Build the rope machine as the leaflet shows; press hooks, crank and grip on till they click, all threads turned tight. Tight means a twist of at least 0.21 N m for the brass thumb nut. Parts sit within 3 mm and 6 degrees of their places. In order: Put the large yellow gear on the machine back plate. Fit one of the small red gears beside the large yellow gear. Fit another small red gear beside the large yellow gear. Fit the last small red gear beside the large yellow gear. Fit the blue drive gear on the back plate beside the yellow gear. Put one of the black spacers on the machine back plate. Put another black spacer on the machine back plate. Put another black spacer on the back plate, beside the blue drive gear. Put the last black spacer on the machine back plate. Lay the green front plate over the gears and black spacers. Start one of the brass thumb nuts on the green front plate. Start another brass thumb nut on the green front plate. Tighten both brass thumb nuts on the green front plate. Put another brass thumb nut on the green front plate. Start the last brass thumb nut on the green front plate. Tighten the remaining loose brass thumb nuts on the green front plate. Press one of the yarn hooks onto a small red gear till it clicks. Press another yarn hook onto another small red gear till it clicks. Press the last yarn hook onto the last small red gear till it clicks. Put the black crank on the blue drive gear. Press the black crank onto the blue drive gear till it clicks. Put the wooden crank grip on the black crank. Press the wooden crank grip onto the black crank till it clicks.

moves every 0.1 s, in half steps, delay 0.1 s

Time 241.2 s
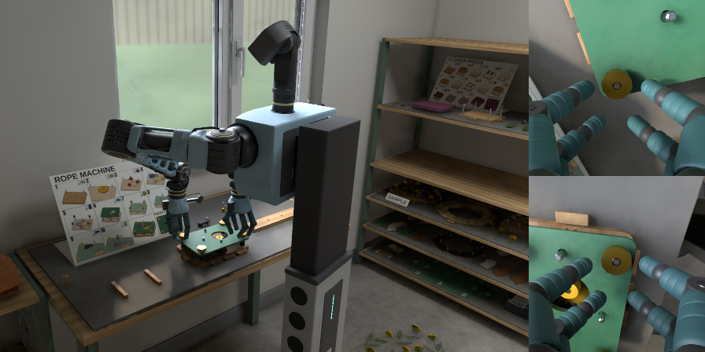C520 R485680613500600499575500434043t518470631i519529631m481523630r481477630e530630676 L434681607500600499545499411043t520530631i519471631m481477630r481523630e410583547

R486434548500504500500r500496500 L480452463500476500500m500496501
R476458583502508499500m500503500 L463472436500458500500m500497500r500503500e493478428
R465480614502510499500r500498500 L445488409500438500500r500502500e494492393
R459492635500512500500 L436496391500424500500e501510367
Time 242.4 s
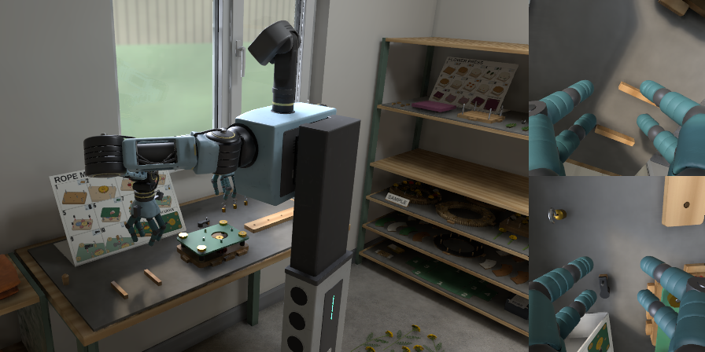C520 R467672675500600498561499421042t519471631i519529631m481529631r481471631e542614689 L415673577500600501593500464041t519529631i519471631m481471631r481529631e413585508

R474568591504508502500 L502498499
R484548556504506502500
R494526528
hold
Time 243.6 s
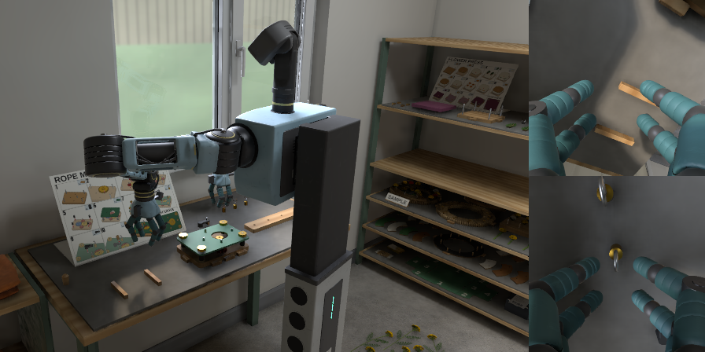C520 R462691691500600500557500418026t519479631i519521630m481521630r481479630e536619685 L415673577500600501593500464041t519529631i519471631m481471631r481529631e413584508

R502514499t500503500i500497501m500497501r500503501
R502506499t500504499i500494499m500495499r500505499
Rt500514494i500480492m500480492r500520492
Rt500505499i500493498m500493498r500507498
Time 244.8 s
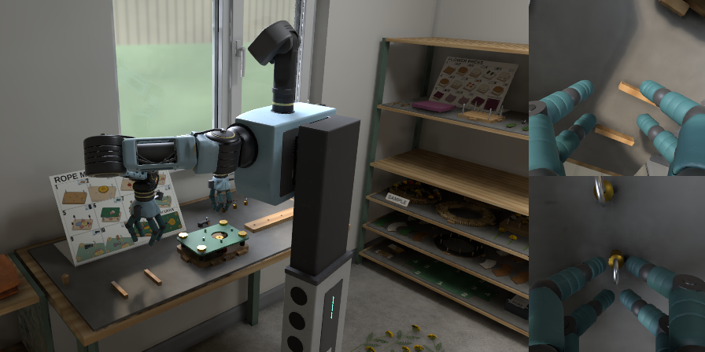C520 R462694692500600500557500418017t519483631i519516631m481509631r481491631e536619685 L415673577500600501593500464041t519529631i519471631m481471631r481529631e413584508

Ri500498500m500499500r500501500
Rt500507498i500488496m500490495r500510495
Rt500504500i500495500m500497500r500503500
Ri500496500
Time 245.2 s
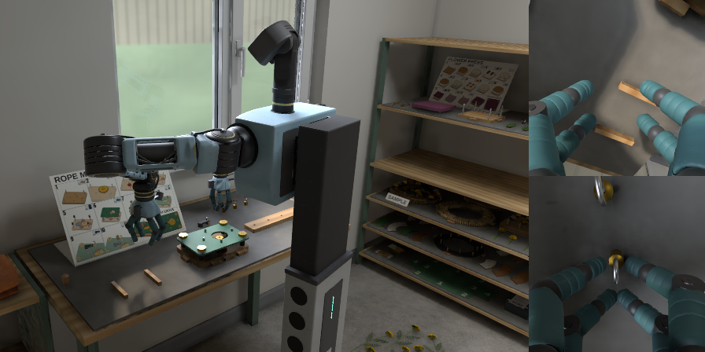C520 R462694692500600500557500418009t519486630i519511630m481506631r481494631e536619685 L415673577500600501593500464041t519529631i519471631m481471631r481529631e413584508

Rt500502501i500499501
R502496499t500503501i500497501
R502494499t500504501i500496501m500497499
R502490499t500505500i500496500
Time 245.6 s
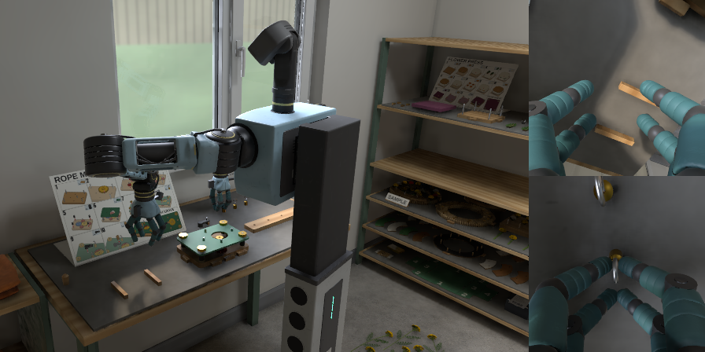C520 R462694692500600500557500418002t519489631i519508631m481507632r481493632e536619685 L415673577500600501593500464041t519529631i519471631m481471631r481529631e413584508

R502480499t500502499i500499499m500496498r500504498
R501466497t500507496i500489494m500486493r500514493
R499440484500504500500t500512493i500480488m500478487r500523487
R497420466500508500500t500516491i500475485m500473483r500527483
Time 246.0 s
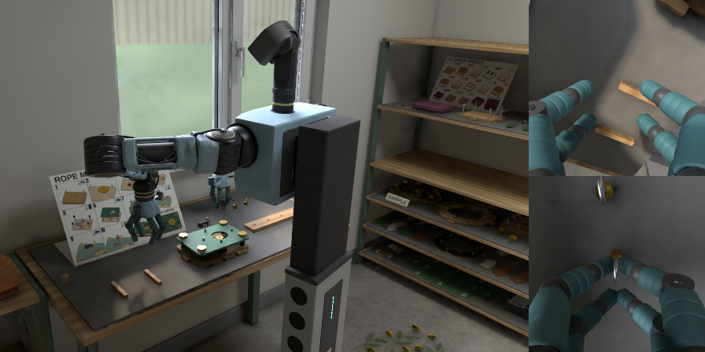C520 R462689691500600500556500417000t519492630i519507630m481506631r481495632e537618686 L415673577500600501593500464041t519529631i519471631m481471631r481529631e413584508

R491424432500518500500
R485440397500528500500t500514493
R483466372499536498500
R481484359499538498500
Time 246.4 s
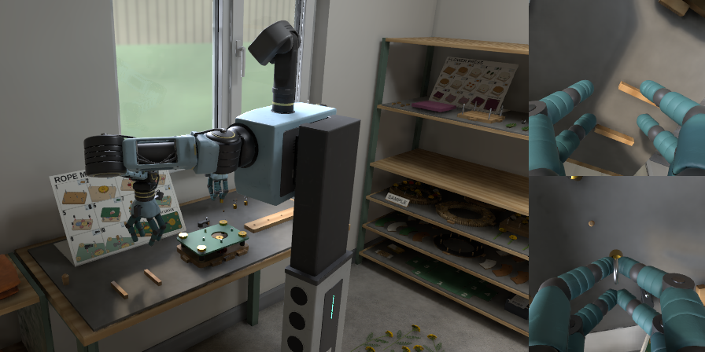C520 R459677676499600500543501410000t519492630i519507630m481505631r481495631e535617686 L415673577500600501593500464041t519529631i519471631m481471631r481529631e413584508

R481496355499540498500
R480498353500540500500
R482500353500540500500
R482500353498540501500
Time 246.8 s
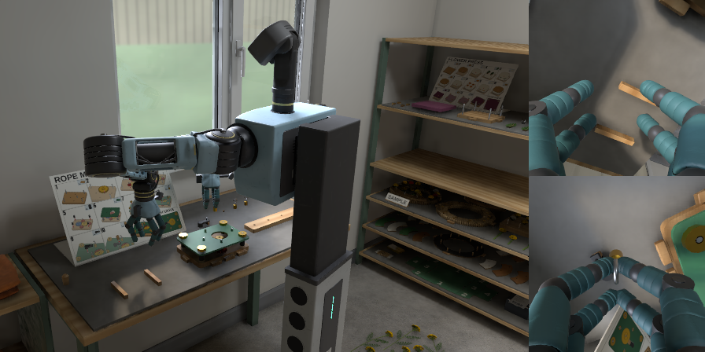C520 R455677650500600501520501402000t519492630i519507630m481505631r481495631e526623679 L415673577500600501593500464041t519529631i519471631m481471631r481529631e413584508

R484500360498540501500
R485498368498538501500
R489498397498530501500
R493498428498520501500
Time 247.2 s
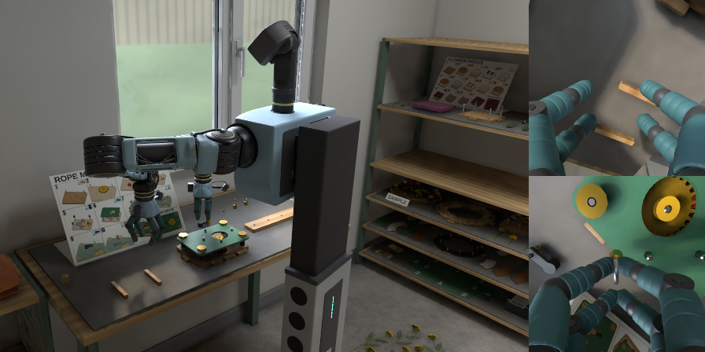C520 R452677627500600501498501400000t519492630i519507630m481505631r481495631e515629669 L415673577500600501593500464041t519529631i519471631m481471631r481529631e413584508

R497500463
hold
hold
R503498501
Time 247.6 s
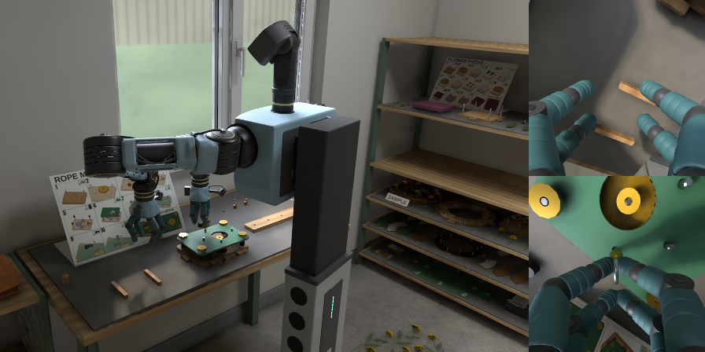C520 R451677622500600500493500400000t519492630i519507630m481505631r481495631e513630666 L415673577500600501593500464041t519529631i519471631m481471631r481529631e413584508

hold
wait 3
R504498502
hold
hold
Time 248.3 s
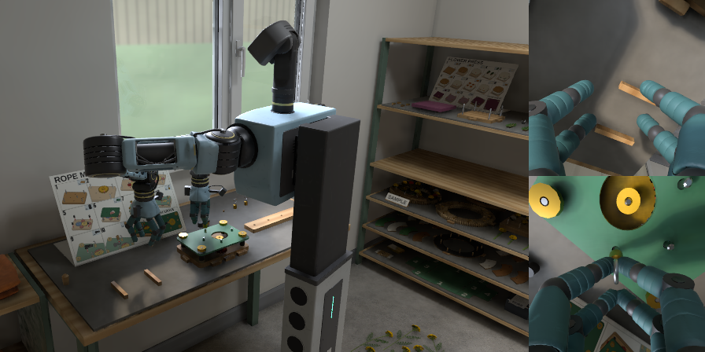C520 R451677622500600500493500400000t519492630i519507630m481505631r481495631e513630666 L415673577500600501593500464041t519529631i519471631m481471631r481529631e413584508

hold
R503500501
R502502499
R502506499
R502508499
R502510499
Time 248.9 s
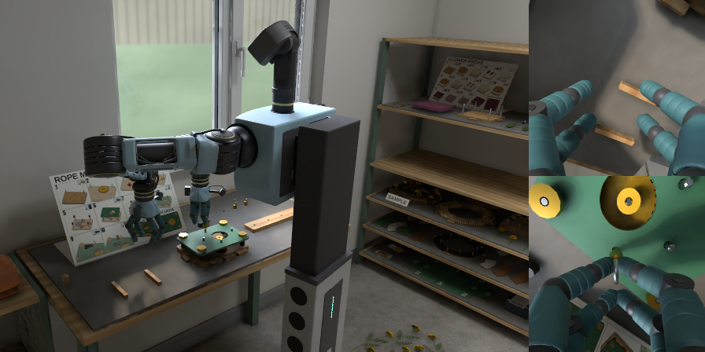C520 R451678622500600500493500400000t519492630i519507630m481505631r481495631e513630666 L415673577500600501593500464041t519529631i519471631m481471631r481529631e413584508

R503512501
R503512501
R503514501
R503512501
